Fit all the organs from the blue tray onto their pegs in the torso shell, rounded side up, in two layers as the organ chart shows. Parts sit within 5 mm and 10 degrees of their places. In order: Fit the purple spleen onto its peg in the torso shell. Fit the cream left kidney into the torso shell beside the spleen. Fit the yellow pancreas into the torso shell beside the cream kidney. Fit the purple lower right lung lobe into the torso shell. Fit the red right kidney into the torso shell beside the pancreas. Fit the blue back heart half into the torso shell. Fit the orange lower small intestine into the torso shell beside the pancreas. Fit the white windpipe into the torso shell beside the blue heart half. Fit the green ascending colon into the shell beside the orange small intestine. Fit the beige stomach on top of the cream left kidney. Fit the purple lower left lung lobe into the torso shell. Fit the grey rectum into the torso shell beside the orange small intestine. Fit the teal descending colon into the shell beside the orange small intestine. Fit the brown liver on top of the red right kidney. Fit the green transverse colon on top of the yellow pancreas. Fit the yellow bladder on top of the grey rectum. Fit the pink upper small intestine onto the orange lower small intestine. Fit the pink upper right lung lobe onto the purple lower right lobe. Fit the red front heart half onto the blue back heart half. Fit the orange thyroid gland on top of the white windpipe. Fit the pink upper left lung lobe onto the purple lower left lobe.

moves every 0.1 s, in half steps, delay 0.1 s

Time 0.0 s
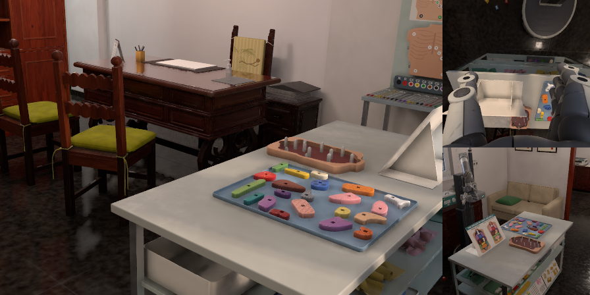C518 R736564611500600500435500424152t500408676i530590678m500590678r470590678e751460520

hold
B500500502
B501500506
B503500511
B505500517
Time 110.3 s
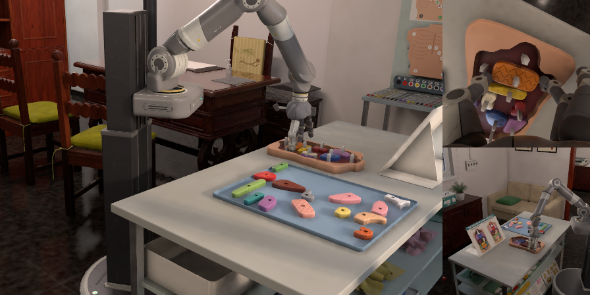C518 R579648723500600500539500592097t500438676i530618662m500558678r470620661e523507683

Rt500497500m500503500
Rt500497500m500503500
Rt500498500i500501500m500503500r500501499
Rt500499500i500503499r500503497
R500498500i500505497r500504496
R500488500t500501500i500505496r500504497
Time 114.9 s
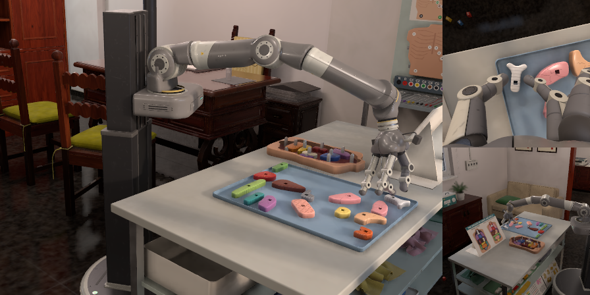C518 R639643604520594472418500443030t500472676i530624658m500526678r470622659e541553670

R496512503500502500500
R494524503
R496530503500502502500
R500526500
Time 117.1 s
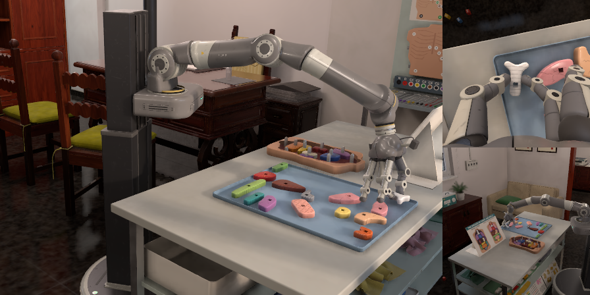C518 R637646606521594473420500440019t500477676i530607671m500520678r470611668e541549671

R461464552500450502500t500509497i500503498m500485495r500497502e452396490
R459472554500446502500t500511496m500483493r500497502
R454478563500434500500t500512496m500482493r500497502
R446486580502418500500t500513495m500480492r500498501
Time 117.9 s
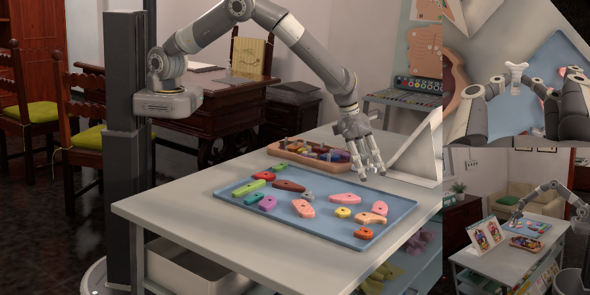C518 R618635635534594502511498401019t500477676i530605672m500519678r470604672e517514660

R478500578504402501500r500496502e479534446
R486502575504400501500e501544462
R494502575502400502500e521552477
R504502574502400502500t500513495r500498501e540558495
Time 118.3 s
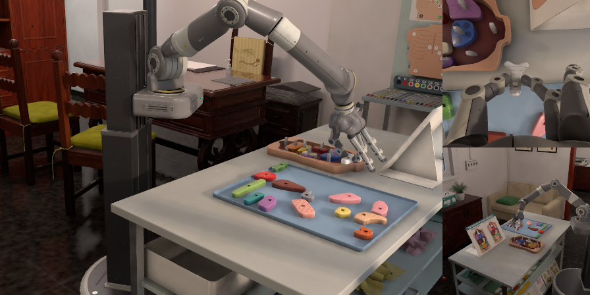C518 R612635653524594525576498435019t500477676i530605672m500519678r470600674e512519650

R512502571502400502500
R521504568502402502500
R527506565500406502500
R530506561500410502500e575576561
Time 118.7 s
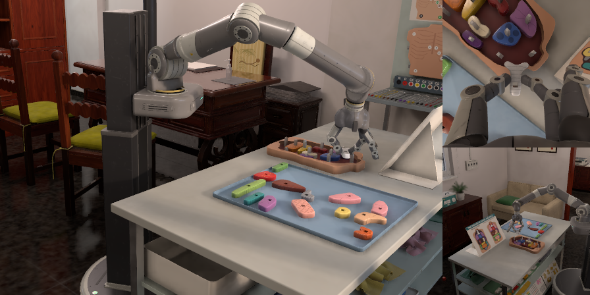C518 R614635669500594534600498505019t500477676i530605672m500519678r470598675e523531652

R534506556500418502500e572578573
R535508548498426502500
R531506538498440500500
R522504527498458500500
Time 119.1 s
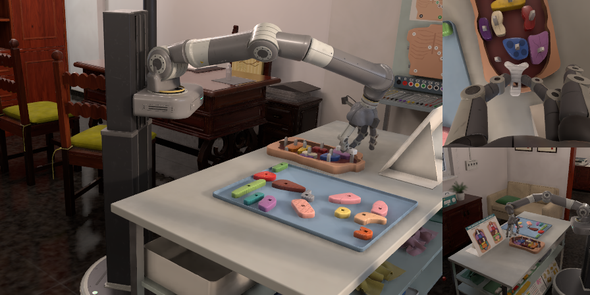C518 R620636681479594527577498564019t500477676i530605672m500519678r470598675e539547668

R510502511498480500500
hold
Rt500510496m500483493r500499500
Rt500506498i500502499m500489496
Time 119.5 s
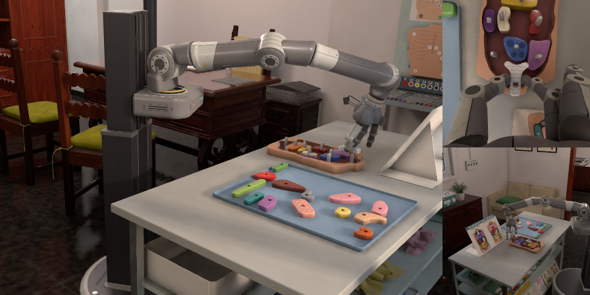C518 R623636685474594522563499578019t500477676i530605672m500519678r470598675e544553677

R500502502m500490496r500499500
R500508502500504502500r500498501
R500512502t500506498
R500514502r500498501
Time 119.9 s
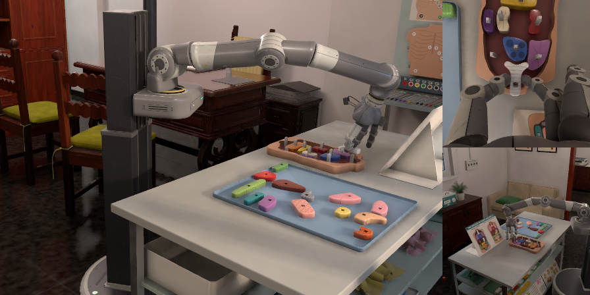C518 R623637685474594523564499577020t500477676i530607671m500520678r470596676e544554677

R500512500
R500512500
R500512500
R500512500
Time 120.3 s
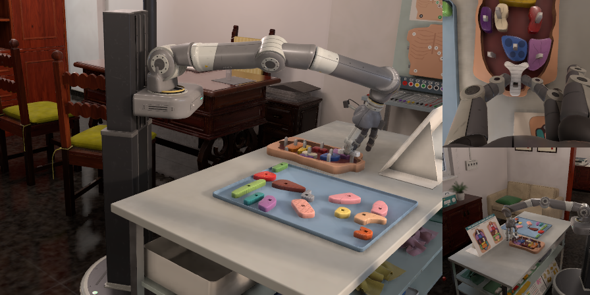C518 R623640685474594523564499577020t500477676i530607671m500520678r470595677e545556677

R500514500
R500520500
R500524500
R500522500
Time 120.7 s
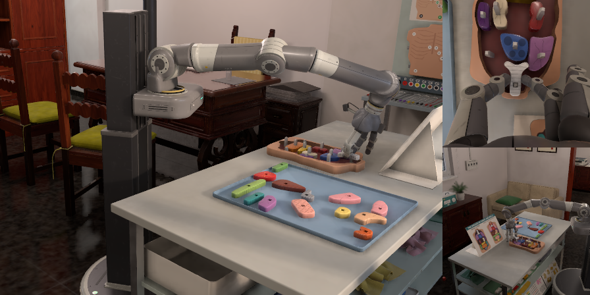C518 R623643685474594523564499577020t500477676i530607671m500520678r470595677e545558677

R500518500
R500512500
R500508498
R500504498
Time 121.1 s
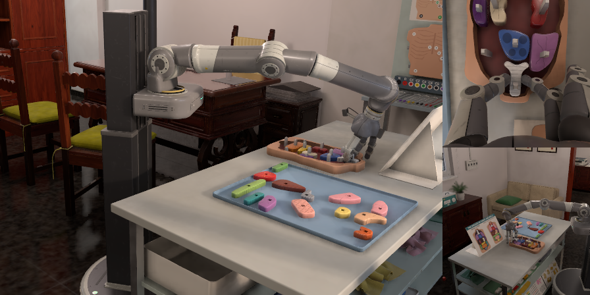C518 R623647685474594523564499577020t500476676i530607671m500520678r470595677e545561678

hold
R500500500
hold
Rt500504499m500493498
R500500500t500501500m500498500
Rt500499500m500501500
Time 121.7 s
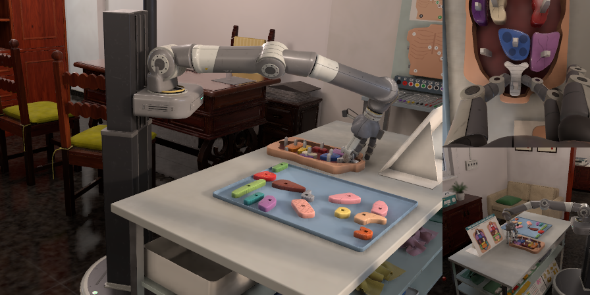C518 R623648685474594523564499577020t500476676i530607671m500520678r470595677e545561678

Rt500498500m500502500
R500496500t500497499m500503499
R500484500t500497500
R498468500500502500500t500499500i500503498m500503500r500505497
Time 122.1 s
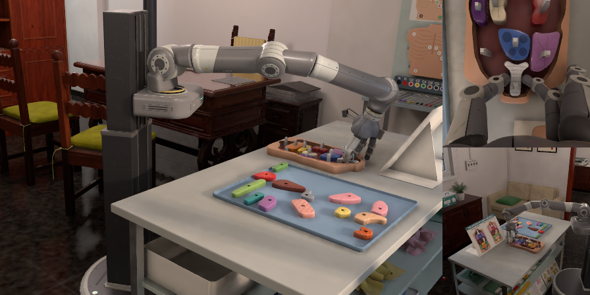C518 R623648685474594523564499577024t500474676i530607671m500522678r470595677e545561678

R494448499498504500500i500509494r500517491
R487442496498508498500i500512491r500523486
R473460494497516496500i500510492e463426447
R460480491497524496500i500509493r500512491e453426438
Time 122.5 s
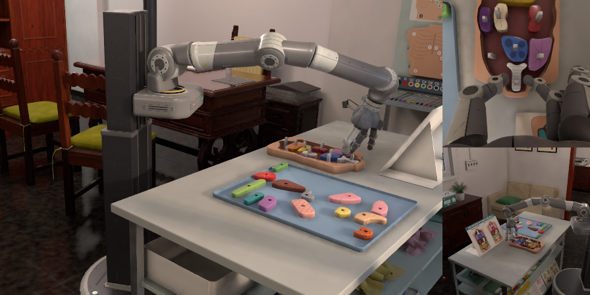C518 R622638685475594522567500574028t500473676i530614666m500525678r470610669e543551675

R457488492496528497500i500505496r500508493e450430444
R457488494496528497500i500505496r500506495e449434454
R455490492496530497500i500504496
R444492487493538495500
